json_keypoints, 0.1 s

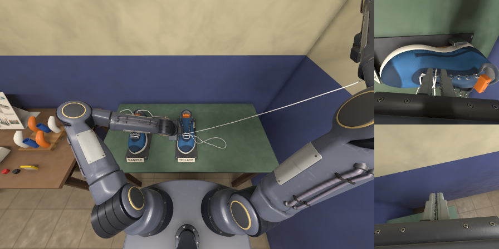R 396 -565 588, -9 -64 -77, -99 14 0, 3. L 463 49 142, 42 -23 -88, 90 0 44, 13. Base. Head 0 54. Camera 46 -1 803, 59 0 -81, 0 -100 0
{"right": {"points": [407.4, -488.5, 679.4, 407.7, -566.4, 587.5, 385.3, -563.3, 587.5]}, "left": {"points": [412.2, 76.7, 246.6, 477.9, 48.6, 148.8, 448.1, 48.6, 134.4]}, "base": [0.0, 0.0, 0.000], "head": [0.000, 0.942]}

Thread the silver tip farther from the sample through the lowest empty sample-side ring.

{"right": {"points": [407.5, -488.6, 679.4, 406.5, -566.3, 587.5, 386.7, -563.5, 587.5]}, "left": {"points": [414.5, 73.7, 237.3, 481.1, 47.0, 139.7, 451.4, 46.4, 125.2]}}
